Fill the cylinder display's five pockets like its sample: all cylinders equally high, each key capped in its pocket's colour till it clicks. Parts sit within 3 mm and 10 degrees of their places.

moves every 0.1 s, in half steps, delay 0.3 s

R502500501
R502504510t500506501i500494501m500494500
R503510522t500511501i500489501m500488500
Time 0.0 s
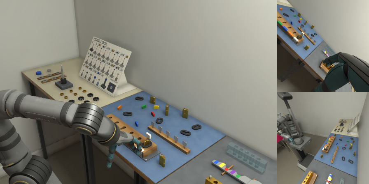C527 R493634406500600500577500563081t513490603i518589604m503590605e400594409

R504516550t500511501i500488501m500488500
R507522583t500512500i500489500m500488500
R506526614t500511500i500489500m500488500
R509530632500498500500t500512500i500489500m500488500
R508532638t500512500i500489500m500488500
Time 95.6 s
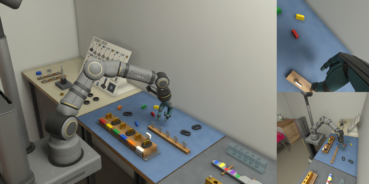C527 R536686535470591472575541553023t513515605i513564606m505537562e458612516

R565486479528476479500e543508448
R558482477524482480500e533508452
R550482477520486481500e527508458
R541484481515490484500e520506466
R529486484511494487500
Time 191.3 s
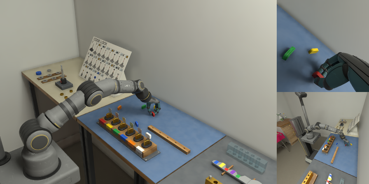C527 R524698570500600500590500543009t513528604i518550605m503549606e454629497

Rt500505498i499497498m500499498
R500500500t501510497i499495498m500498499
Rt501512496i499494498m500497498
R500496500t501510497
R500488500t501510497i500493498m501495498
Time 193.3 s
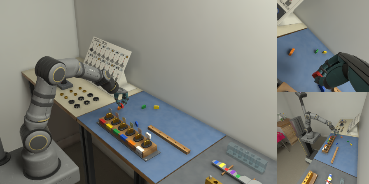C527 R480675554502600501580498560005t513529604i518547605m504546605e425595476

R480494493
hold
hold
hold
hold
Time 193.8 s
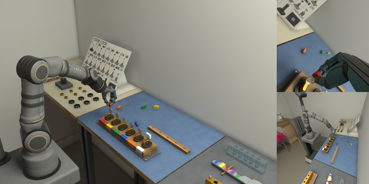C527 R467671550502600501577498564005t513529604i518547605m504546605e413591469

R502504501500498500500
R502508501502494500500
R504512501502492500500
R504512501502492500500
R504512501500494500500
R502512500
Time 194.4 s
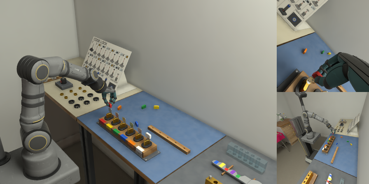C527 R467672550501600501575498566005t513529604i518547605m504546605e413591469

R502512500
R500510500
R500510500
R502510500
R502512500
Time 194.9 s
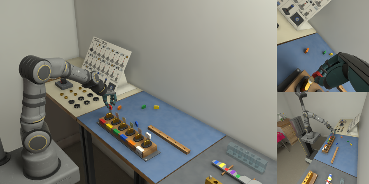C527 R468675550501600502573498568005t513529604i518547605m504546605e414591470

R502510500
R502508500
hold
hold
hold
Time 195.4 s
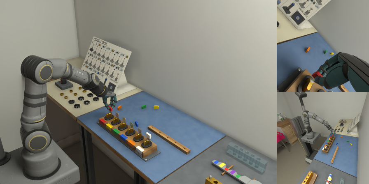C527 R468678550502600502573498568005t513529604i518547605m504546605e416592471

Rt502514495i499492496
Rt503522490i498486493m500492496
R500502500t504528486i498483491m500490495
R500506500
R500510500i500482491
R502510500
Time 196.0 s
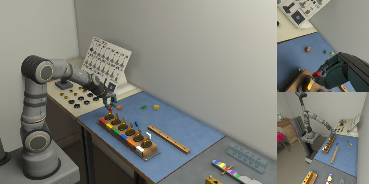C527 R468678550502600502573498568004t513530604i517546605m504546605e416592471

hold
R502508500
hold
hold
R501508498500500502500
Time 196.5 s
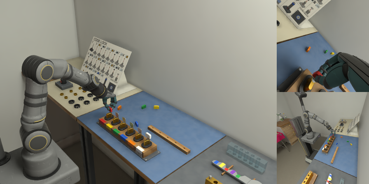C527 R468679550502600502573497568003t514531604i518546605m504546605e416592471

hold
hold
hold
hold
R504504499t501514495i499491496m500495498
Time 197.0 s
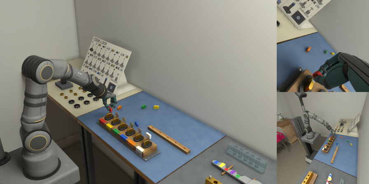C527 R468679550501600503573497568003t514531604i517546605m504546605e416592471

R504500499t499500500i500499500m500499500
Rt500499500i500501500m500501500
R501500498t500499500i500502500m500502500
Rt500499500i500502500m500503500
R502498500t500498500i500503500m500503500
R502488500t500495500i500505500m500507500
R502476500t500496500
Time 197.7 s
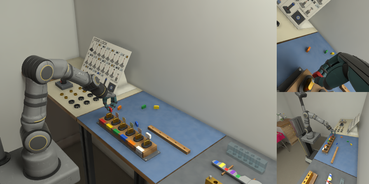C527 R468679550501600502573498568007t513528604i517548605m504547605e416592471

R500466500t500498500i500504500
R502466500500502500500
R513470495500510500500
R528476489500522500500
R555484480498544500500
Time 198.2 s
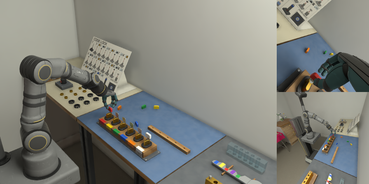C527 R468675550501600502573498568017t513524604i517553605m504554605e414591470

R579490470498566500500
R600496462498584500500
R609498458500592500500e566520531
R615502457500596500500
R618502454500598500500
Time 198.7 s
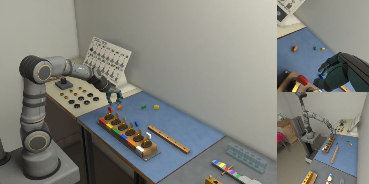C527 R478670546501600501591499543018t513524604i517555605m504555605e418592472

R616504454500598500500
R612506455500596500500
R601508460500588500500
R586508466500574500500
R562506476500552500500
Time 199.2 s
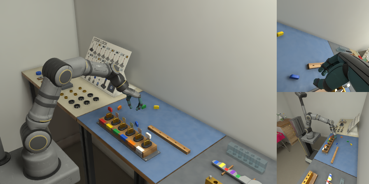C527 R502670537500600500597500475018t513524604i517555605m504555605e432599479

R539502484500534500500
R520500491
hold
R502500500
hold
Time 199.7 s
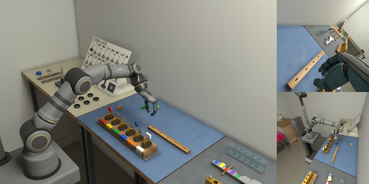C527 R520672530500600500570500429018t513524604i517555605m504555605e446612489

hold
B502503500
B507510500
B514522500
B521533501
B528543501
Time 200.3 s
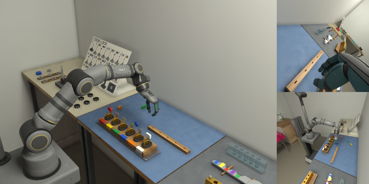C527 R520672530500600500569500427018t513524604i517555605m504555605e447613490

B532549501
B535553500
B535554500
B534553501
B531548501
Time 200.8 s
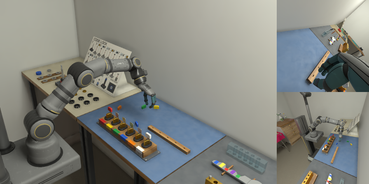C527 R517672551500600500569500428018t513524604i517555605m504555605e444613512

B527541501
B521532500
B514521500
B506510500
hold
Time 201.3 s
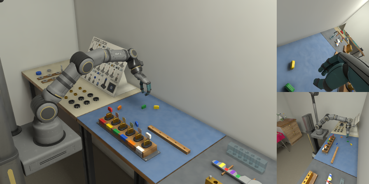C527 R513672583500600500569500428018t513524604i517555605m504555605e439613542

hold
hold
hold
hold
hold
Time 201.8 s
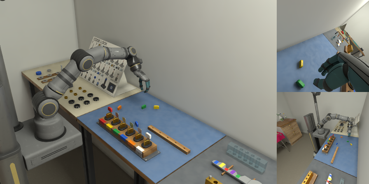C527 R512672589500600500569500428018t513524604i517555605m504555605e438613549

R502516500
R502534500
R502552500
R502558500
R501562498
R501560498500502500500
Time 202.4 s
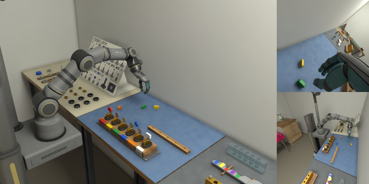C527 R512675589500600500569500428018t513524604i517555605m504555605e439614549

R502552500
R502542500
R502524500
hold
hold
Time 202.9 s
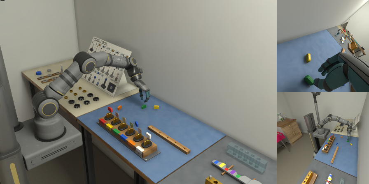C527 R512688589500600500568500427018t513524604i517555605m504555605e441618551

hold
R502508500500498500500
R502518500
R502526500500498500500
R500528500
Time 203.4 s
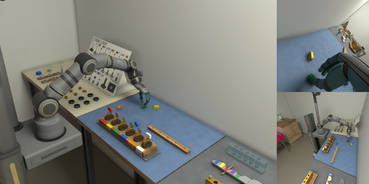C527 R512691589500600500568500427018t513524604i517555605m504555605e441619552

R500524500
R500518500
hold
hold
R500500498
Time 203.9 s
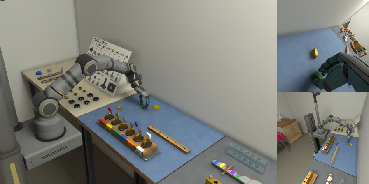C527 R512697589500600500569500428018t513524604i517555605m504555605e442621553

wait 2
Rt500502500i500498500m500497500
Rt500504500i500496500m500495500
Rm500495500
Rt500504500i500496500m500494499
Rt500504500i500496500m500494499
Ri500496500m500495500
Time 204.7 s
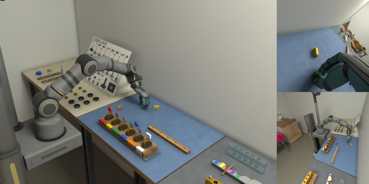C527 R512698589500600500569500428015t513526604i517553605m504552606e442621553

Rt499499500i500495500m500498500
Rt500503499i500499499m500500499
R502500500t500508498i500497499m500499499
Rt501513496i500496498m500498499
R502498500t501511497i500495498m500497499
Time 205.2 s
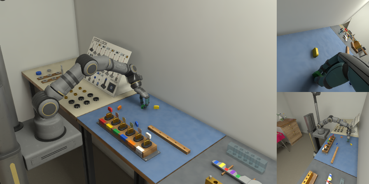C527 R512698589500600500569500428007t513528605i517548606m504546605e442621553

R500490500i500493498m500495498
R499478496500498500500
R495466487500490500500
R488460470500478500500
R476454438500458500500
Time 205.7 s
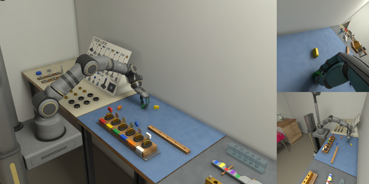C527 R513697589500600500569500428005t513530604i518548605m503547605e442620552

R465450410500438500500
R452448384500420500500
R446452377500414500500
R452462390498424500500
R461472413498440500500
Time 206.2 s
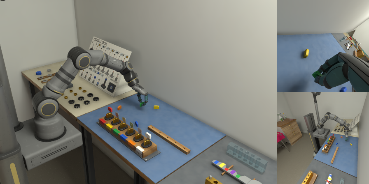C527 R509688579500600500584500446005t513530604i518548605m503546605e434606542

R470478431500450500500
R474478437500454502500
R477478440500456500500
R477482442498460500500
R480484445498462500500
